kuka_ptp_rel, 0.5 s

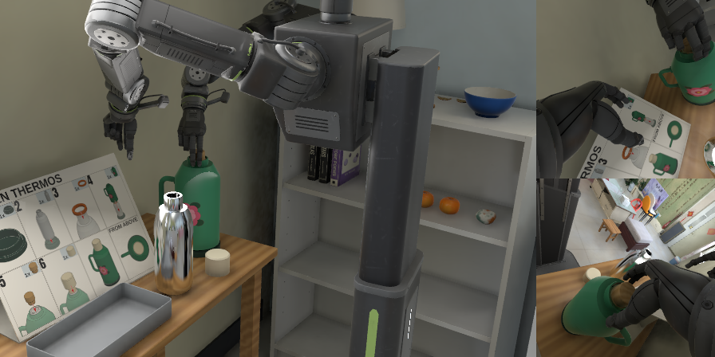R joints 97 41 -122 103 130 -46 -77, 419 -101 252, -1 -2 -100, -40 92 -1, 68, tips 13 -1 104, 20 79 105, 5 79 105, -8 34 55, -18 32 49. L joints 119 36 -140 116 66 -22 49, 494 97 314, 0 0 -100, -71 71 0, 58, tips 13 -4 105, 20 -74 106, 5 -74 105, -8 -34 56, -17 -33 50. Torso joints 854. Base. Camera -392 1389 828, 36 -87 -35, -92 -40 4

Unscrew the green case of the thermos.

R: PTP_REL {A1 1.33, A2 6.26, A3 -1.77, A4 15.06, A5 -58.61, A6 11.95, A7 84.24}
R: GRIP(68.1)
L: PTP_REL {A1 0.65, A2 -0.26, A3 -0.28, A4 0.02, A5 0.94, A6 0.19, A7 -0.43}
L: GRIP(58.0)
SET_torso({t1 -2.9})
